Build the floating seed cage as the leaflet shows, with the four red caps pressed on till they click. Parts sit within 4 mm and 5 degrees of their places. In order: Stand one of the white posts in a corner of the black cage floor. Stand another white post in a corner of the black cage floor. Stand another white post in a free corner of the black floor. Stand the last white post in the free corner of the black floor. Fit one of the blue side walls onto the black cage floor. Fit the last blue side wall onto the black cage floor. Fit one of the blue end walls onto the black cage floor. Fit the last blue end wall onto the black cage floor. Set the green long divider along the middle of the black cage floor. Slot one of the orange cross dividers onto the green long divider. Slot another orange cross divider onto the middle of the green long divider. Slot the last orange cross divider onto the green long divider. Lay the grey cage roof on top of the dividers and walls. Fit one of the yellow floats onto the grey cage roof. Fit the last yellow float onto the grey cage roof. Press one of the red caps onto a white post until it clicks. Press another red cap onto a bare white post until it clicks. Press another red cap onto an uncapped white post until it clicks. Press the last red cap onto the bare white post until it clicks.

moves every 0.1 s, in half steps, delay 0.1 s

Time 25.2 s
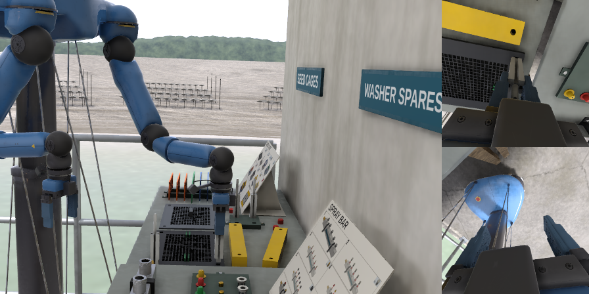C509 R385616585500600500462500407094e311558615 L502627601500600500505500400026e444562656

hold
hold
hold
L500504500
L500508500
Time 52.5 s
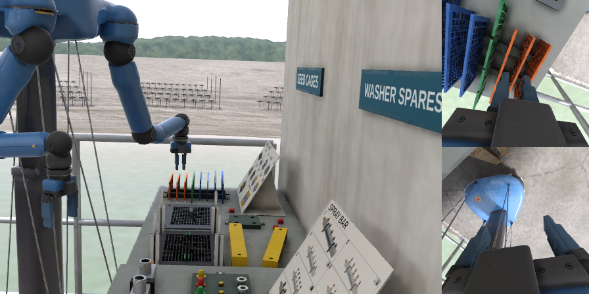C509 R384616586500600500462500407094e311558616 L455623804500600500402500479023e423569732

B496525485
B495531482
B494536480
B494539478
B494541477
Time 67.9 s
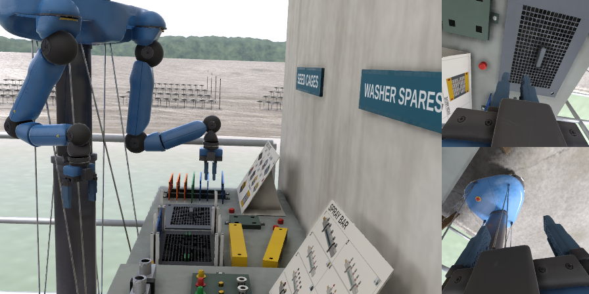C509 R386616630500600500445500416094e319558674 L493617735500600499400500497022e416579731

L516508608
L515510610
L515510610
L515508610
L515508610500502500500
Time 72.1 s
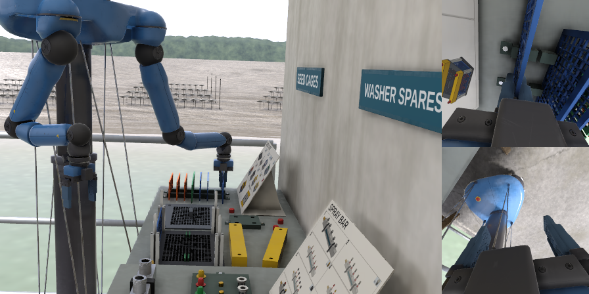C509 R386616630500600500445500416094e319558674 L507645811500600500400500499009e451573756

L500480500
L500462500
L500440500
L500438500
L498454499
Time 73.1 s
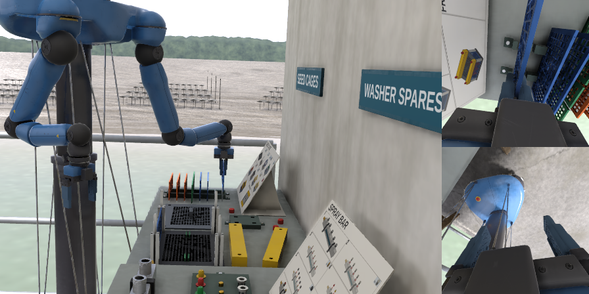C509 R386616630500600500445500416094e319558674 L507630811500600500400500499009e450573755

L502496463
L504492434500498500500
L505490411
L506490397
L506490394500498500500
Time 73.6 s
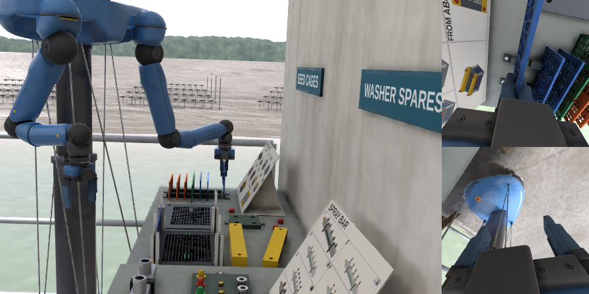C509 R386616630500600500445500416094e319558674 L508628798500600500400500498009e446576747

L506490394
L507488396
L509488394
L509490394
L509488394
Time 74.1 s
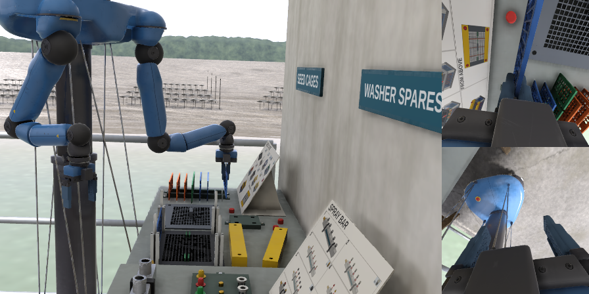C509 R386616630500600500445500416094e319558674 L509625768500600501400500497009e437579736

L509488394
L509488394
L509490394
L509490394
L511490393
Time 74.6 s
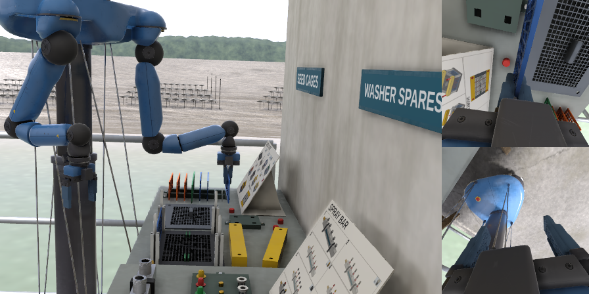C509 R386616630500600500445500416094e319558674 L511622739500600501400500497009e433579733

L516490394
L517490392
L518490393
L517490395
L516490394
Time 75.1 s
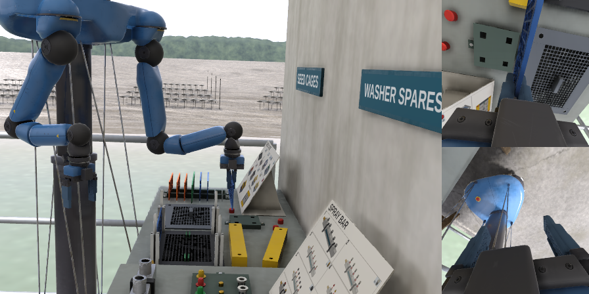C509 R386616630500600500445500416094e319558674 L514620709500600501400500497009e439579729

L514490393
L510490392
L502490392
L495490392
L488490393
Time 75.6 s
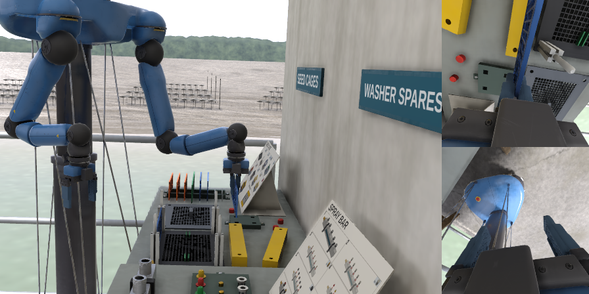C509 R386616630500600500445500416094e319558674 L516617680500600501400500497009e449576719

L480490394
L472492399
L464492401497498501500
L458492406
L458492421
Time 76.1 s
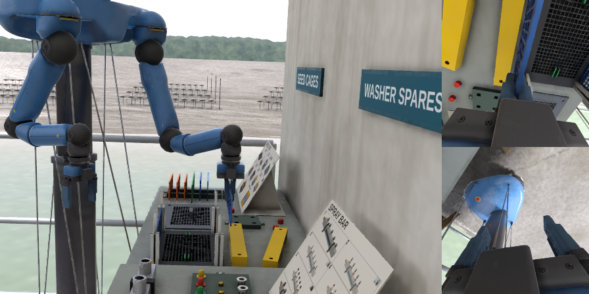C509 R386616630500600500445500416094e319558674 L510615651500600500400500496009e454571706

L463494439500498500500
L474496462
L487498482
L496500495
hold
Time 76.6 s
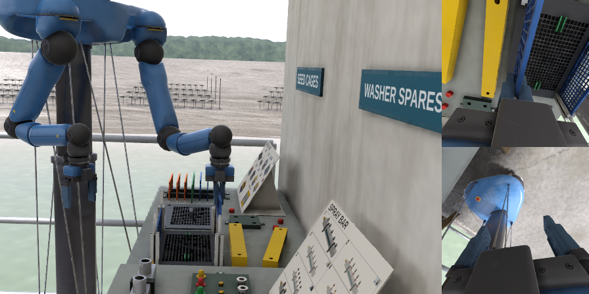C509 R386616630500600500445500416094e319558674 L501614636500600500400500495009e453569699

L500498500
hold
L500500500
L500504500
L499508502
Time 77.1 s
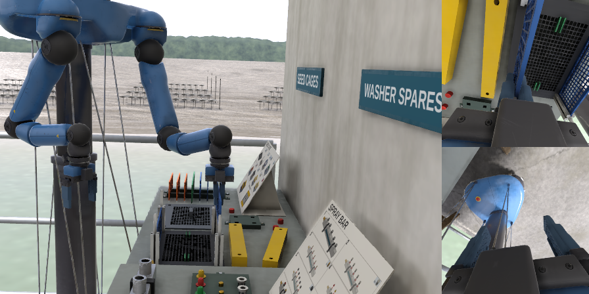C509 R386616630500600500445500416094e319558674 L501614636500600500400500495009e453569699

L499510502
L499512502
L500510500
L500508500
hold
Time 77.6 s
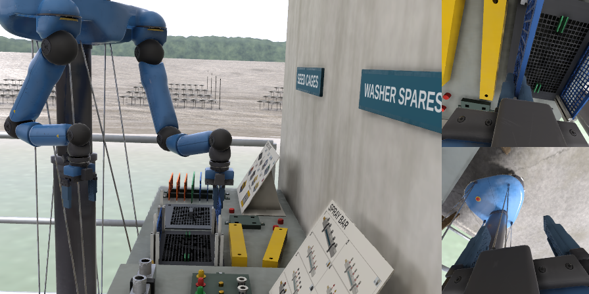C509 R386616630500600500445500416094e319558674 L501617636500600500400500495009e453569699

hold
hold
L500516500
L500536500
L500558500
L500574500
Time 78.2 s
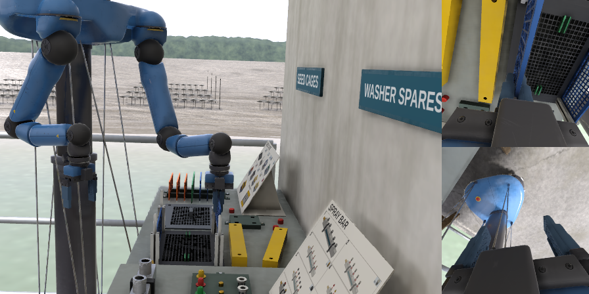C509 R386616630500600500445500416094e319558674 L501622636500600500400500495009e452569700

L500576500
L500566500
L500544500
L500522500
hold
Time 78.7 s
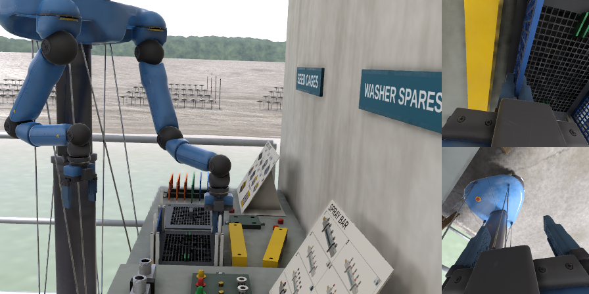C509 R386616630500600500445500416094e319558674 L501640636500600500400500495009e453569699

L499500502
hold
hold
L500500500500500500513
hold
hold
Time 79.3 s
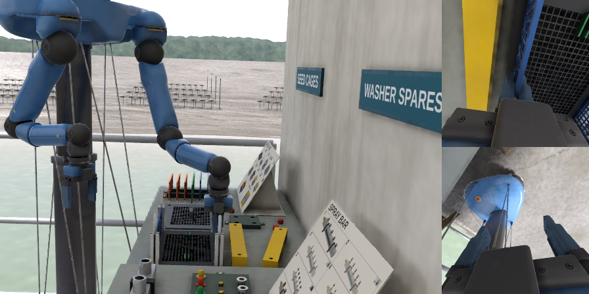C509 R386616630500600500445500416094e319558674 L501641636500600500400500495009e453569699

hold
L500500500
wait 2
L500484500
L500468500
L500456500
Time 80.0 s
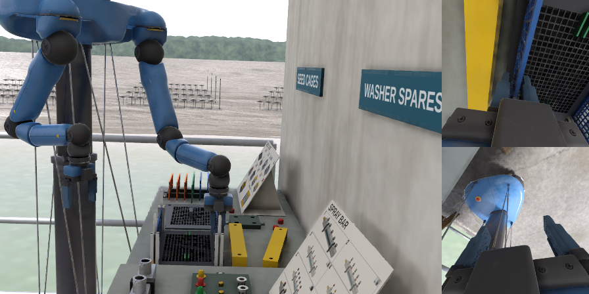C509 R386616630500600500445500416094e319558674 L501638636500600500400500495022e453569699

L501446503
L504438509
L508434524
L519442552
L528454579
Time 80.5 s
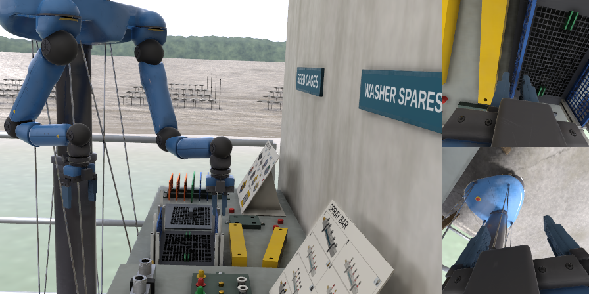C509 R386616630500600500445500416094e319558674 L503622640500600499400500495022e452570701

L530468595
L527480603
L523488605502502501500
L516492605
L506496606
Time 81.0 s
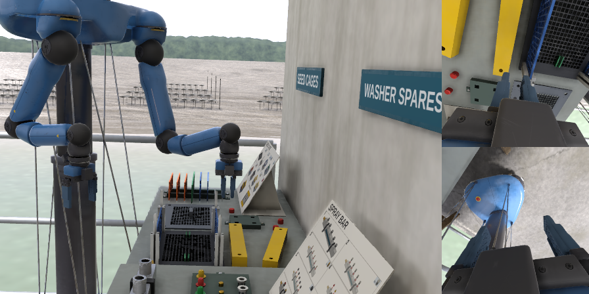C509 R386616630500600500445500416094e319558674 L510615667500600499400500496022e449575714

L499498606
L491498606
L486500607
L480502606
L476504604
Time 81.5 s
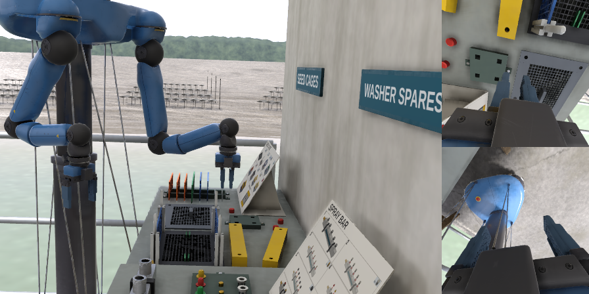C509 R386616630500600500445500416094e319558674 L508615697500600499400500496022e439578727

L475504603501502498500
L475504603
L476506604
L476506604502500501500
L476506604
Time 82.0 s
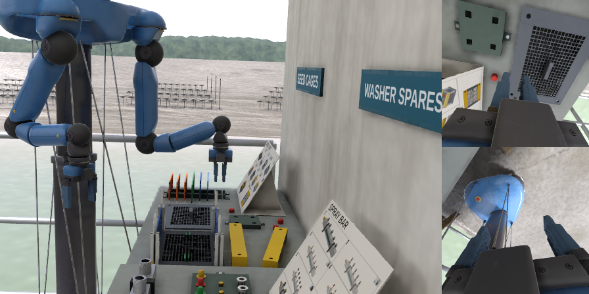C509 R386616630500600500445500416094e319558674 L502616725500600499400500497022e426579732

L476508604
L476508604
L475508605
L475508605
L478508605503502499500
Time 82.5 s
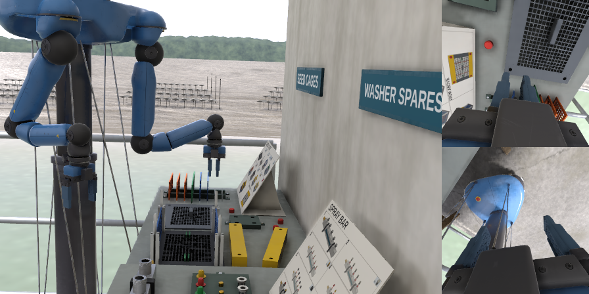C509 R386616630500600500445500416094e319558674 L495618754500600499400500497022e421579730

L478508605
L475508605
L475508605
L475510605
L477510606
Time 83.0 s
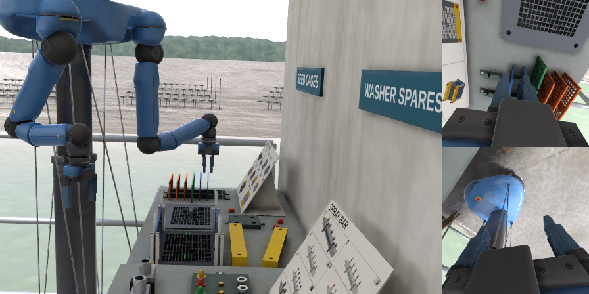C509 R386616630500600500445500416094e319558674 L488620783500600499400500498022e427579732

L477508606
L475508605
L476510604502502501500
L480508591
L484506573
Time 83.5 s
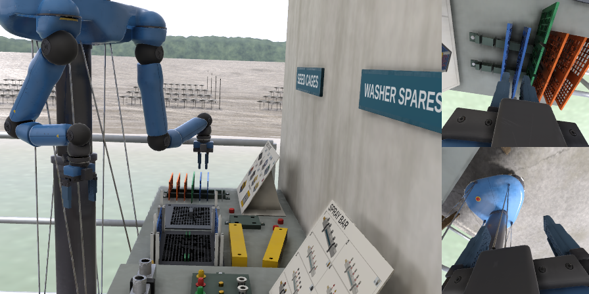C509 R386616630500600500445500416094e319558674 L481622811500600500400500498022e436578745

L491502547
L497500524
L499500509
hold
hold
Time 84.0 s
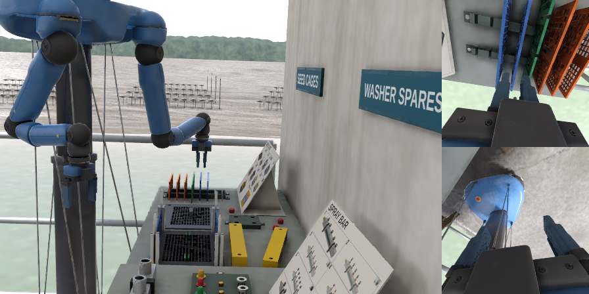C509 R386616630500600500445500416094e319558674 L480623820500600500400500499022e439576752

hold
L500510493
L501520484
L501536472
L502550463
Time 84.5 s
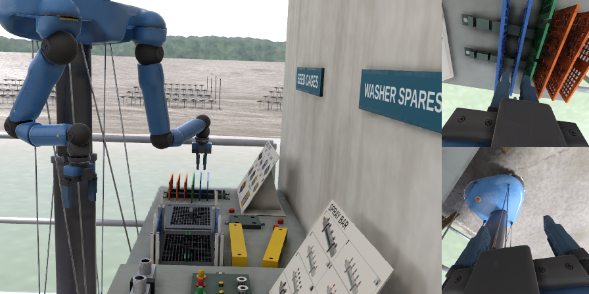C509 R386616630500600500445500416094e319558674 L480626818500600500400500499022e438577750

L501556458
L501554458
L501548465
L500538474
L500524481
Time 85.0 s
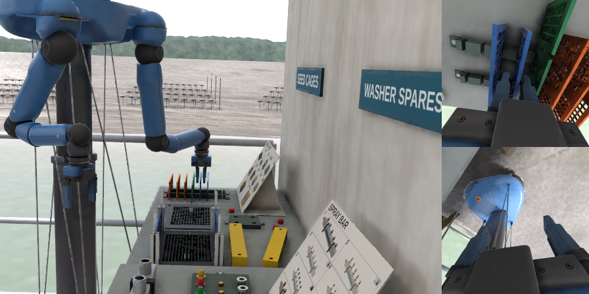C509 R386616630500600500445500416094e319558674 L480641807500600500400500499022e434579742

L501512491
L499504497
hold
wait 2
L500498500500500500478
hold
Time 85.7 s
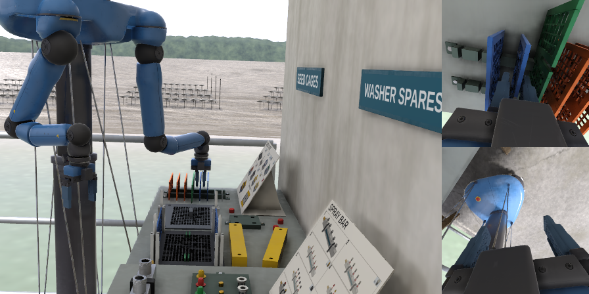C509 R386616630500600500445500416094e319558674 L480643805500600500400500499022e433579740

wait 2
L500500500
hold
L500494500
L500480500
L500460500
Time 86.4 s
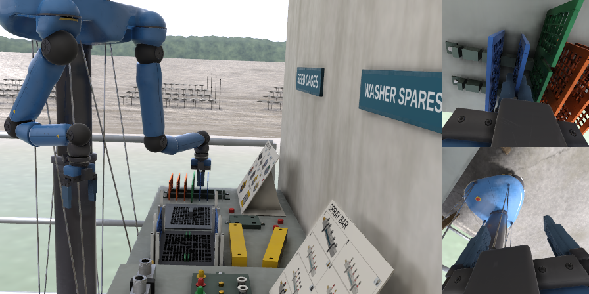C509 R386616630500600500445500416094e319558674 L480643805500600500400500499009e433579740

L500440500
L500440500
L500454500
L500474500
L500490500
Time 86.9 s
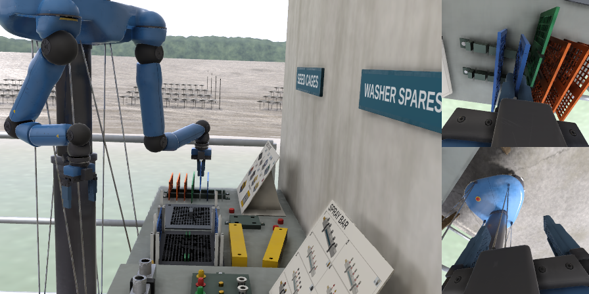C509 R386616630500600500445500416094e319558674 L480629805500600500400500499009e433579740

hold
hold
L499498483500498500500
L499494461
L499480435500498500500
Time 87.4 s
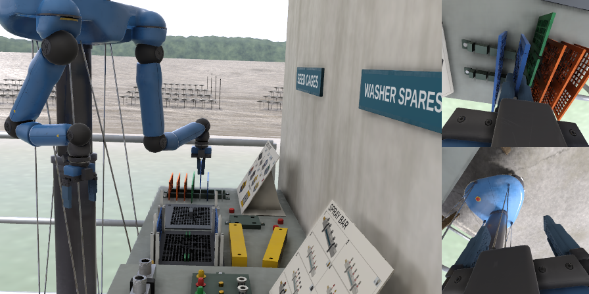C509 R386616631500600500445500416094e319558674 L480628803500600500400500498009e433579740

L504462415
L514450407500506500500
L523448408498514499500
L531460406497522501500
L539476402497528501500
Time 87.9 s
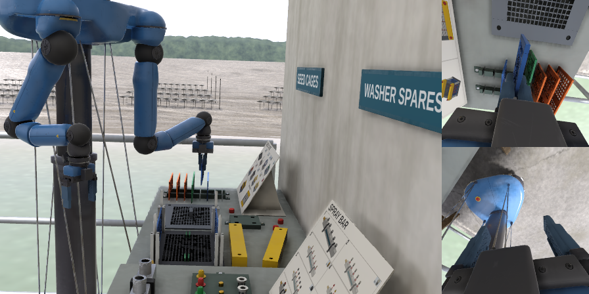C509 R386616630500600500445500416094e319558674 L483617779500600501400500504009e425579730

L541492398498532499500
L538504396498534499500
L530510393498532499500
L524512392498530499500
L515512391498526499500
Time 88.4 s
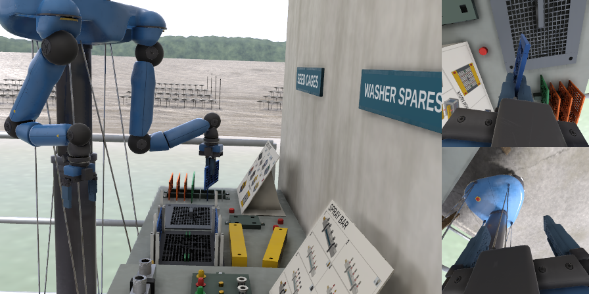C509 R386616630500600500445500416094e319558674 L492616750500600501406500533009e419579729

L509510389498524499500
L499508390499520502500
L490506389499516502500
L480502390498512499500
L473498390498510499500
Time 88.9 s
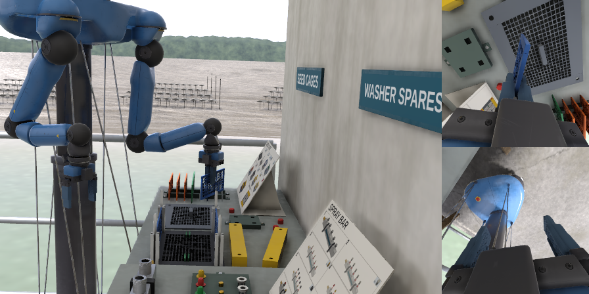C509 R386616630500600500445500416094e319558674 L492618720500600501414499551009e416579734

L469494392497508501500
L466492393497508501500
L464492394499506502500
L462492395499506502500
L465490395497508501500
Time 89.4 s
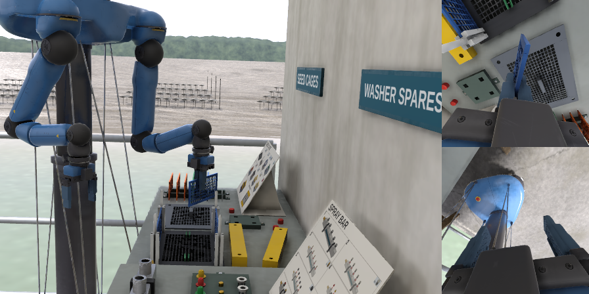C509 R386616630500600500445500416094e319558674 L482617691500600501418500557009e420579737

L464490394497512501500
L465490392499514502500
L469488392499516502500
L476488390499522502500
L480490390500526500500
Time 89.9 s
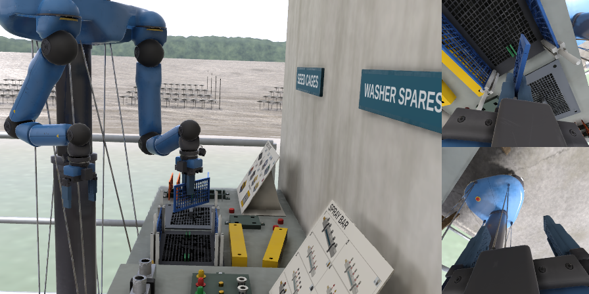C509 R386616630500600500445500416094e319558674 L473614662500600501426500567009e430579728

L486492392498532499500
L492492393497536501500
L498492399499538502500
L504494405500538500500
L506498409498538499500
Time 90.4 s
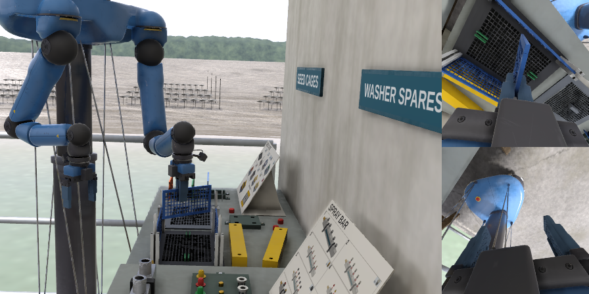C509 R386616630500600500445500416094e319558674 L470612634500600501451499587009e439575706

L508498413497536501500
L508500413497536501500
L508500413498536499500
L505502418500532500500
L506504428500526500500
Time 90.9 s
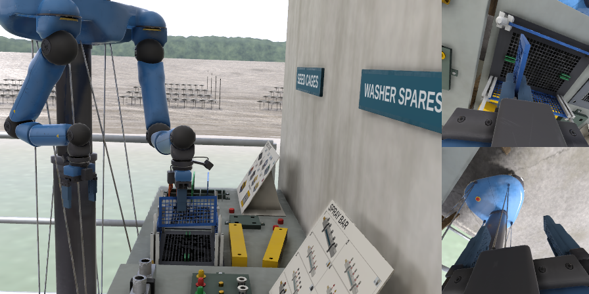C509 R386616630500600500445500416094e319558674 L472612609500600500484500599009e444565686

L503502450498518499500
L502500475
L500500493498502499500
hold
hold
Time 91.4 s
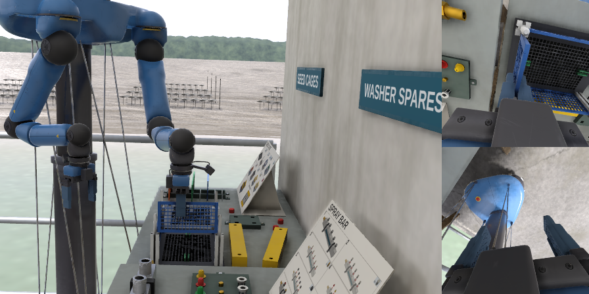C509 R386616630500600500445500416094e319558674 L472613600500600500495500600009e446557676

hold
hold
L501504498
L501510498
L500510500
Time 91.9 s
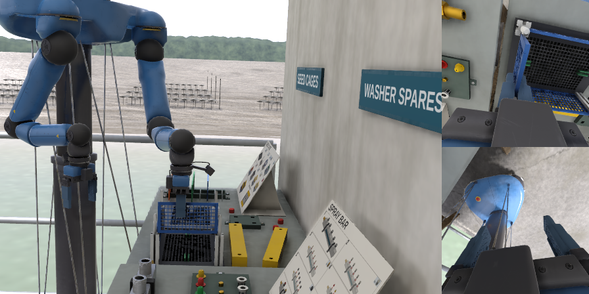C509 R386616630500600500445500416094e319558674 L472614600500600500495500600009e446557676

L500510500
L500510500
hold
hold
hold
L499516502
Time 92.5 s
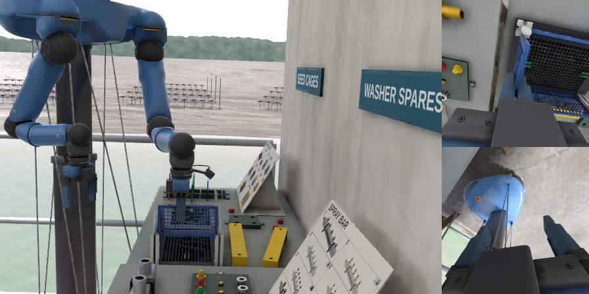C509 R386616630500600500445500416094e319558674 L472616600500600500495500600009e446557676

L499536502
L500558500
L500574500
L500576500
L500566500
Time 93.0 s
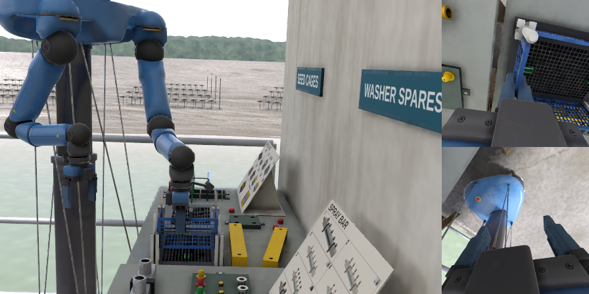C509 R386616630500600500445500416094e319558674 L472628600500600500495500600009e447556674

L500544500
L500524500
hold
hold
hold
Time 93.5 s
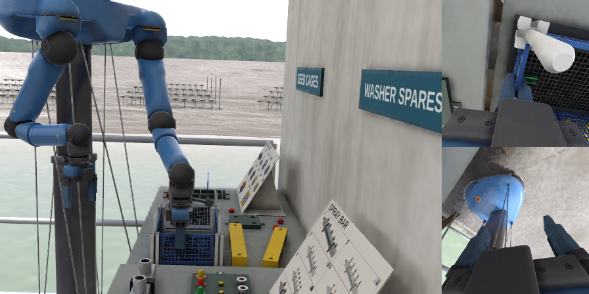C509 R386616630500600500445500416094e319558674 L472639600500600500495500600009e448552671

hold
hold
L499502502500500500513
hold
hold
hold
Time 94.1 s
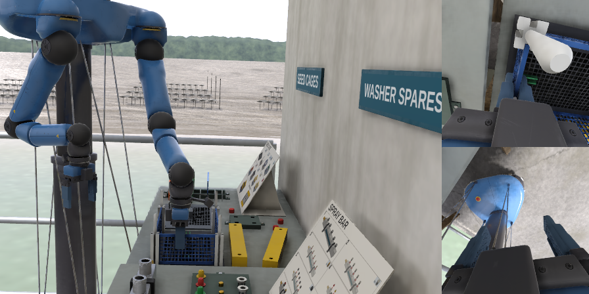C509 R386616630500600500445500416094e319558674 L472639600500600500495500600018e448553671

hold
L501498498
hold
hold
hold
L500484500
